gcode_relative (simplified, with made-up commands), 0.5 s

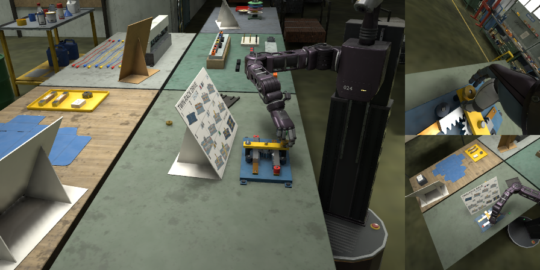R 543 -141 86, 0 0 -100, 55 83 0, 41, tips 13 12 105, 19 66 105, 5 65 105, -8 33 56, -18 32 50. Base. Camera 1707 245 739, -75 -47 -46, -53 85 -2

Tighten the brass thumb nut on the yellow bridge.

G91 G1 X-0.7 Y-0.5 Z1.5 A-0.2 B-0.3 C23.7 S23.1
M100 (thumb) 0.4 9.3 0.2
M100 (index) 0.8 -10.3 0.1
M100 (middle) 0.0 -9.4 0.1
